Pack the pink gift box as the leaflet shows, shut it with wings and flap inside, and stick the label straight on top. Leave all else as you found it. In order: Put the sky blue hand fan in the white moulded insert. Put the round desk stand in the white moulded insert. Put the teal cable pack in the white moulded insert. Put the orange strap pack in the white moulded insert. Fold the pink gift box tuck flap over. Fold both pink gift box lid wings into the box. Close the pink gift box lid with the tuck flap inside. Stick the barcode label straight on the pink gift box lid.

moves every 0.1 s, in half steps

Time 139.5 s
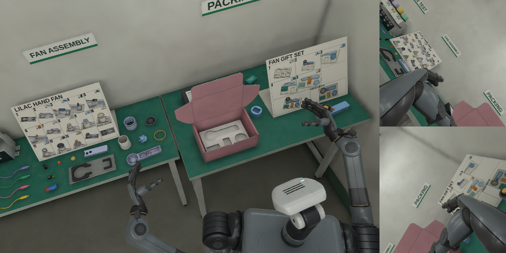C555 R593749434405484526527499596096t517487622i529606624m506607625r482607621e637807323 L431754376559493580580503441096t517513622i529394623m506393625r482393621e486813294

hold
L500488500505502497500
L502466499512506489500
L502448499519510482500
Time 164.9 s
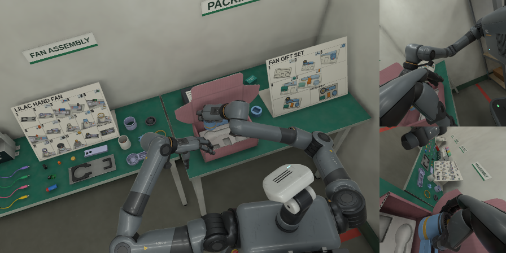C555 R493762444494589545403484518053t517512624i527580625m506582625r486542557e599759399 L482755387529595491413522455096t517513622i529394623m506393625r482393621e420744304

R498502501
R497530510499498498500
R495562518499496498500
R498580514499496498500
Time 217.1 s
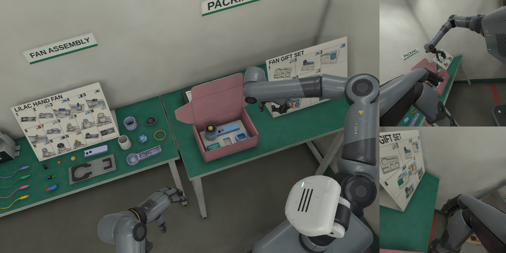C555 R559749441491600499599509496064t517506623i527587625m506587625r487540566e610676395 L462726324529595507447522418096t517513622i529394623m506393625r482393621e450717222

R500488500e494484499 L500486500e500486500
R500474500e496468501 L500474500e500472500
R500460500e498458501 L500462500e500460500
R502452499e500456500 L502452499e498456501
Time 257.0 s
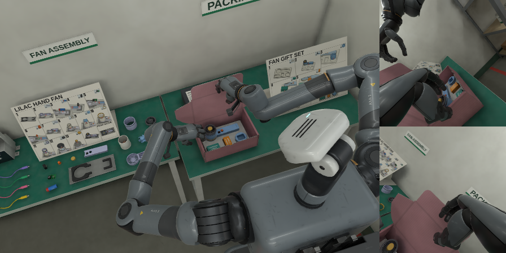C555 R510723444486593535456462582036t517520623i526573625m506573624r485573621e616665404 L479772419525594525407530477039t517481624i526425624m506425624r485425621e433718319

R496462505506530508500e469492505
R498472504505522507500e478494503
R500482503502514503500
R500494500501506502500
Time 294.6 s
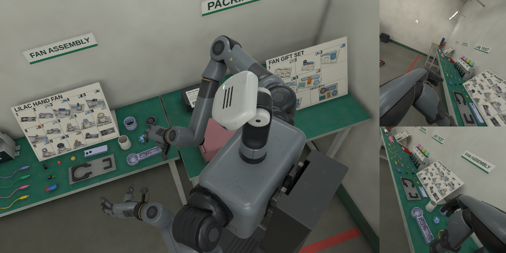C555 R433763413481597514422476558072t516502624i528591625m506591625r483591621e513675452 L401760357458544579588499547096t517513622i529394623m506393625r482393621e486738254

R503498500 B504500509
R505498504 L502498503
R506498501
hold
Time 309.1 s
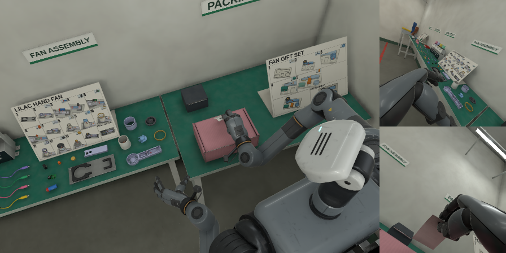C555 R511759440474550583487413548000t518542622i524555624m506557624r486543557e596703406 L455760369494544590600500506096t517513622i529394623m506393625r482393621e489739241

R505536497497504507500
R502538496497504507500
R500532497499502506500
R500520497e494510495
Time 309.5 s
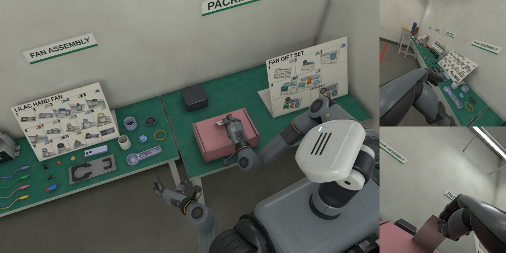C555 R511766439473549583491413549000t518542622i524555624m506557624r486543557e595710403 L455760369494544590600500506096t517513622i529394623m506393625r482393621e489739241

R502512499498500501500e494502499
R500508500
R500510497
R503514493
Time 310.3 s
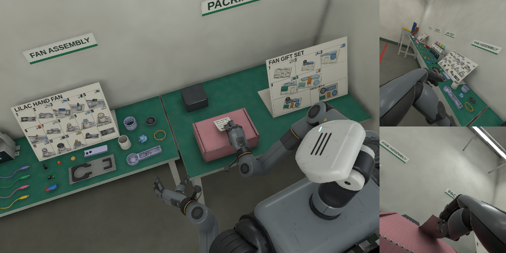C555 R513773435473550582492414550000t518542622i524555624m506557623r486543557e594714401 L455760369494544590600500506096t517513622i529394623m506393625r482393621e489739241

R504526485
R505524487
R503520490
R503518493
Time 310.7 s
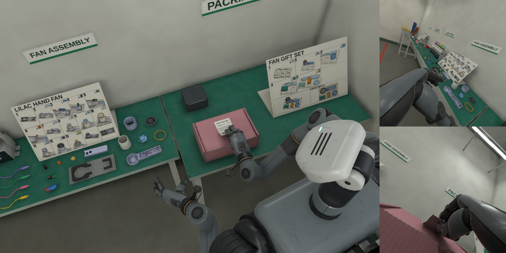C555 R513778433473550582492414550000t518542622i524555624m506557623r486543557e594719398 L455760369494544590600500506096t517513622i529394623m506393625r482393621e489739241

R501514494
R500510497t501504499i500497500
R500504497496500498500t500501500i500499500m500499500
R500498500488500496500t500499500i500501500m500501500
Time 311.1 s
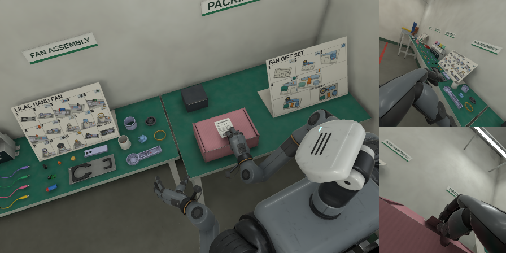C555 R514780432474552581491415552000t517541622i524555624m506557624r486543557e594721397 L455760369494544590600500506096t517513622i529394623m506393625r482393621e489739241

R499494506477498495500t500499500m500502500
R500490510469498490500t500498500i500502500m500503500
R500490510466498490500t500497500i500503500m500503500e527458525
R501494509466498490500t500492500i501507500m500506500r500499501e523458523
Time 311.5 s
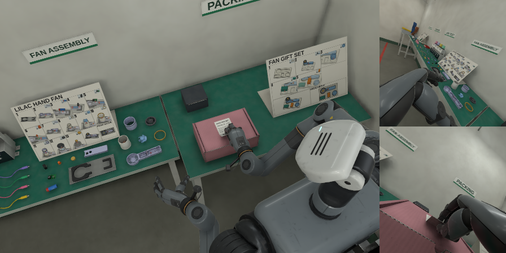C555 R513779433476571567485430569004t518539622i524558624m506560623r486543557e599714401 L455760369494544590600500506096t517513622i529394623m506393625r482393621e489739241

R500496510467498491500t499483501i501512501m500511501r500499505
R498496511469498490500t499475500i502516500m500516501
R498496511469498490500t499476500m500511501r500499505
R500500510469498490500t499480499i501507500r500499505
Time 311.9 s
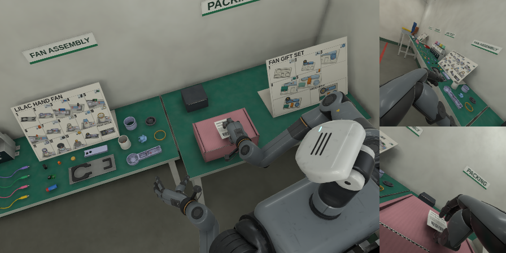C555 R513778436481586548480449584038t518520622i526574624m506575625r487541563e604707405 L455760369494544590600500506096t517513622i529394623m506393625r482393621e489739241

R499502508469498490500t498483500r500499504e510470510
R497504507469498490500t498485500r500499503
R499504508470498492500
R500506510470498492500t498492501
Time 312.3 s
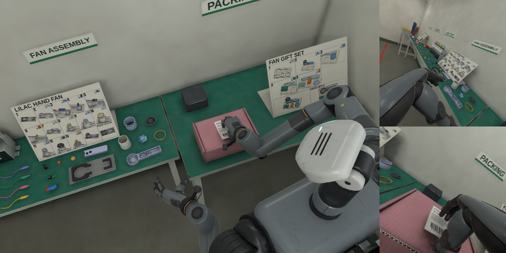C555 R513779437486596526476471593050t517510622i526576625m506576625r487540566e606701406 L455760369494544590600500506096t517513622i529394623m506393625r482393621e489739241

R498508514471498491500t498496501e499472508
R496508512471498491500
R498506511473498492500t499501501
R500504510475498493500t499502501
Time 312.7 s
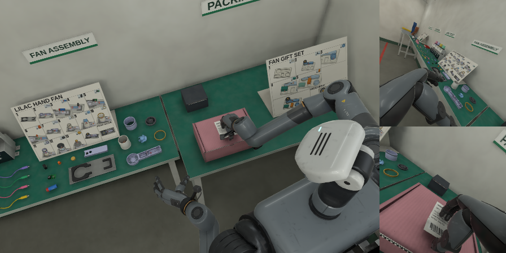C555 R512780439492600505473493596051t516508624i526576625m506575624r487540566e605696408 L455760369494544590600500506096t517513622i529394623m506393625r482393621e489739241

R499504508478498493500t500505501
R499506506478498493500t501503500i500499500m500499500
R498508504479500495500t501507500i500497500m500498500r500500498
R498512501484500494500t501511499i500495500m500496500r500500497
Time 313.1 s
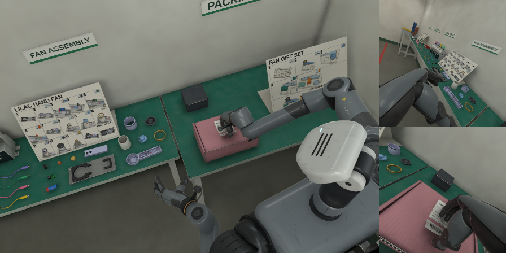C555 R512780440496599491473508596043t517514624i526574624m506573624r487540565e603693409 L455760369494544590600500506096t517513622i529394623m506393625r482393621e489739241

Rt501511499r500500497
Ri500497500m500499500r500500497
Rt500502500i500499500m500501500r500500497
Rt500499500i500501500m500503500r500500497
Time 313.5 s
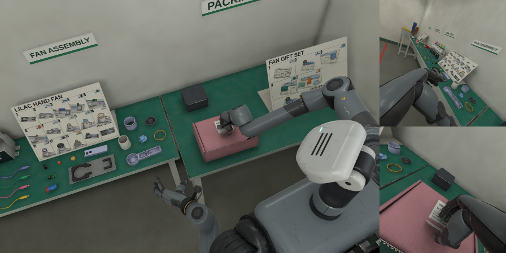C555 R512780440497599489472509596033t517523623i526573624m506572624r487540561e603693409 L455760369494544590600500506096t517513622i529394623m506393625r482393621e489739241

hold
R503514493494500499500t500496500i500503500m500504500r500500501
R503512493t500491501i501506501m500508501r500500504
R501510492t499489500i501509500m500510501r500500506
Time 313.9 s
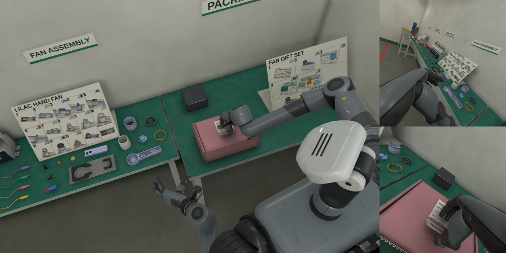C555 R512780439496599488473510596043t517516624i526577624m506576624r487540563e603693409 L455760369494544590600500506096t517513622i529394623m506393625r482393621e489739241

R503508490t499491500i501509500m500510501
R503506493t500495500i501508500m500509501
R503504493i501506500m500508501r500500501e498494501
R503500490503500500500i500505501m500507502
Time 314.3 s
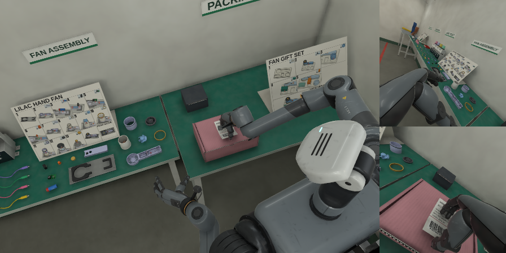C555 R512779437497599488472511596058t517510624i527585624m506584624r487540567e603692409 L455760369494544590600500506096t517513622i529394623m506393625r482393621e489739241

R504494485508500501500m500506502
R505492477508500501500i500499500
R507492468507500503500i500497500m500499500
R512496458m500497499
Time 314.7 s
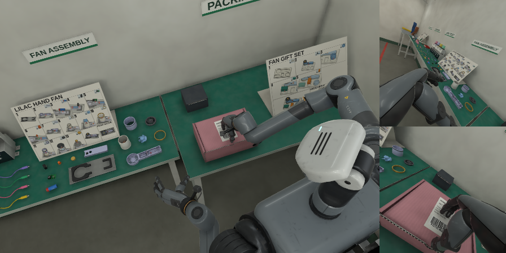C555 R514778432495600494472505596060t517509624i527585625m506587625r487540567e606692409 L455760369494544590600500506096t517513622i529394623m506393625r482393621e489739241

R514498454m500496499
R511504468496500498500
R506510484493500497500e498496501
R503514493490498497500
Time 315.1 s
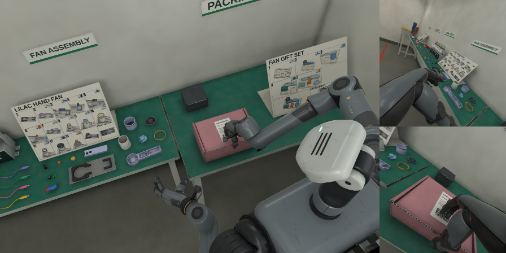C555 R516779426496599490472508596058t517509624i527584625m506584624r487540567e608692409 L455760369494544590600500506096t517513622i529394623m506393625r482393621e489739241

R500514497490498497500
R499510498
hold
R500504497497500500500m500501501
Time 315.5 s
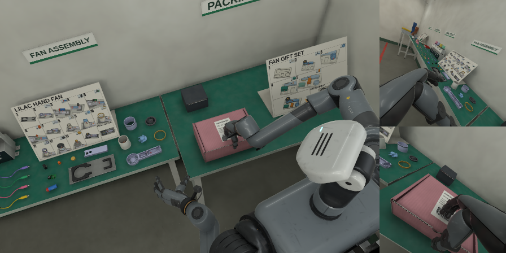C555 R516780426497599488472511595058t517509624i527585625m506584624r487540567e607692409 L455760369494544590600500506096t517513622i529394623m506393625r482393621e489739241

R500498500i500499500
R497490507
R495482518
R487486541
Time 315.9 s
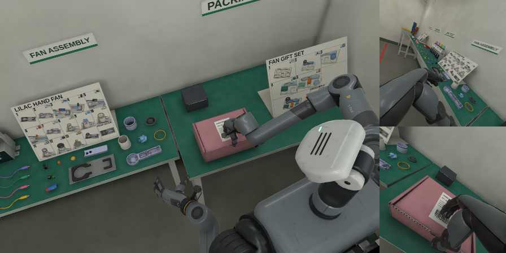C555 R515777428497599487472512595058t517509624i527584625m506585625r487540567e607691409 L455760369494544590600500506096t517513622i529394623m506393625r482393621e489739241

R482494561e480494502
R478498567e472494502
R481500563e474498501
R488508538e480506499
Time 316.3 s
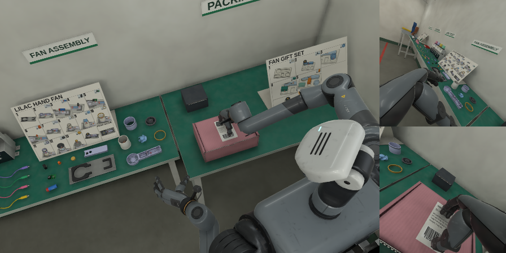C555 R511777442498599486472512595058t517509624i527584625m506585625r487540567e602690409 L454760369494544590600500506096t517513622i529394623m506393625r482393621e489739241

R495512518
R499516506
R501516504
hold
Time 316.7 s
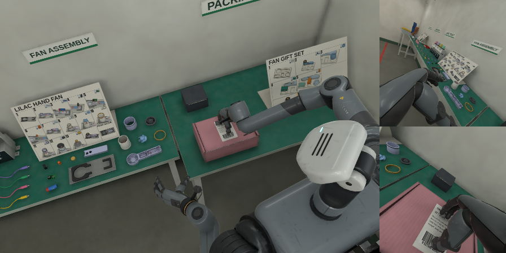C555 R510779443497599488472511595056t517509624i527583625m506582624r487540567e600691409 L455760369494544590600500506096t517513622i529394623m506393625r482393621e489739241

Ri500501500
R502512499i500502500m500503501
Rm500504501
R503508498i500503500m500505501
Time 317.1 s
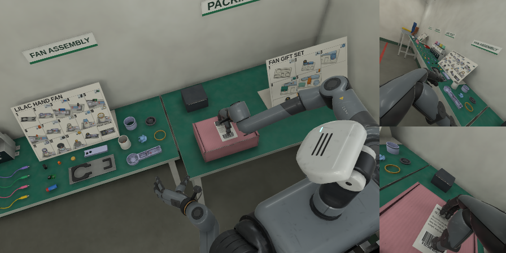C555 R510779443497599488472511595056t517510624i527582625m506582624r487540567e600692409 L455760369494544590600500506096t517513622i529394623m506393625r482393621e489739241

R504486495
R509460489500500500500t500498500i500505500m500507501
R525442473510500503500t500492500i501508500m500509500
R543440453519502506500t500487500i501512500m500511500e559468500
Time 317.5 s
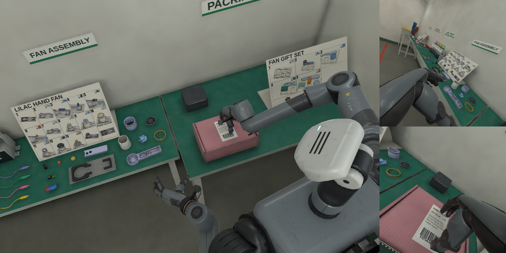C555 R514770439496600493472506596070t517505624i528590625m506591625r487540567e606688409 L454760370495544590600499506096t517513622i529394623m506393625r482393621e489739241

R553448440525502507500t500484499i501514500m500514500
R557454438526502509500t500485498i501513499m500514500
R558460437527502508500i501508498
R557460438527502508500e556492485
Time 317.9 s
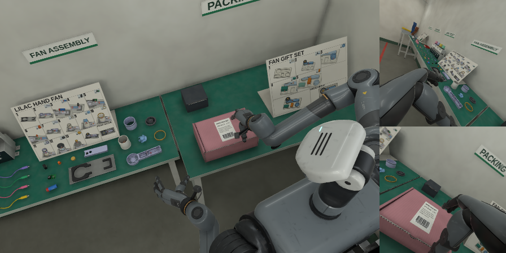C555 R526760427490599513474484595096t517488622i529604624m506607625r487540567e620685407 L455760369495544590600500506096t517513622i529394623m506393625r482393621e489739241

R556460436526502506500e548494485
R553464440525502507500e543500484
R544472452519502506500
R530480469514500502500
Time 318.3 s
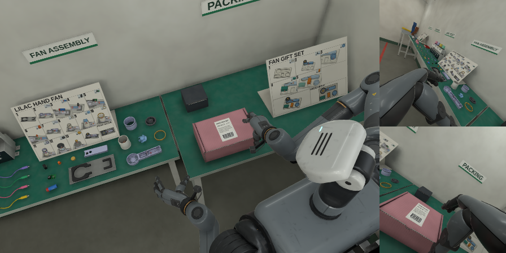C555 R536753416485594529476468592096t517487622i529603625m506607625r487540567e630684404 L455760369495544590600500506096t517513622i529394623m506393625r482393621e489739241

R514492485507500500500
R504498495
hold
hold
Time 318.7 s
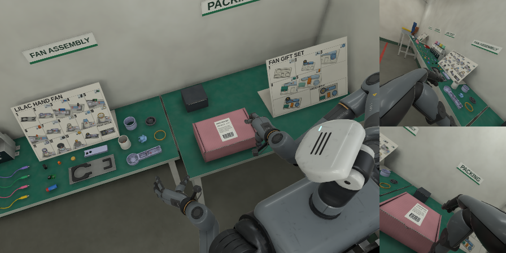C555 R537752415485594531476466591096t517487622i529603625m506607625r487540567e631684404 L455760369494544590600500506096t517513622i529394623m506393625r482393621e489739241

hold
hold
hold
hold
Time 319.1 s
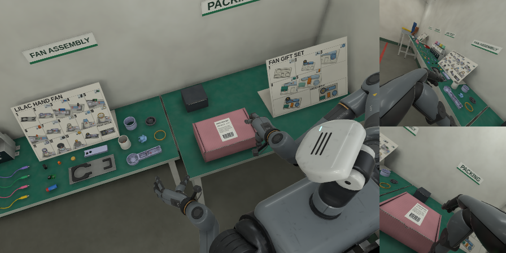C555 R537752415485594531476466591096t517487622i529603625m506607625r487540567e631684404 L455760369494544590600500506096t517513622i529394623m506393625r482393621e489739241

hold
hold
hold
hold
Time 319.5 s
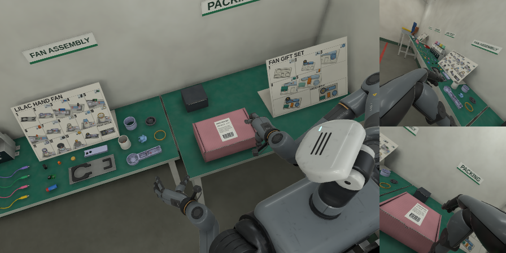C555 R537752415485594531476466591096t517487622i529603625m506607625r487540567e631684404 L455760369494544590600500506096t517513622i529394623m506393625r482393621e489739241

done
